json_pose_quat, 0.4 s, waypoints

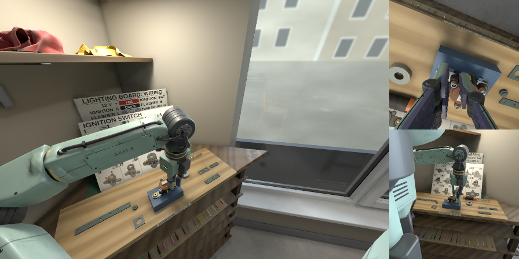R 553 -134 103, 16 7 -98, -44 90 -1, 13. Base. Camera 236 -44 485, 77 -43 -47, -48 -87 0
{"arm": {"position": [0.553, -0.134, 0.103], "rotation": [0.085, -0.227, 0.970, 0.016], "gripper": 0.013}, "base": [0.000, 0.000, 0.000]}

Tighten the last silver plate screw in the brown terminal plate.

{"arm": {"position": [0.558, -0.140, 0.102], "rotation": [0.072, -0.562, 0.823, 0.048]}}
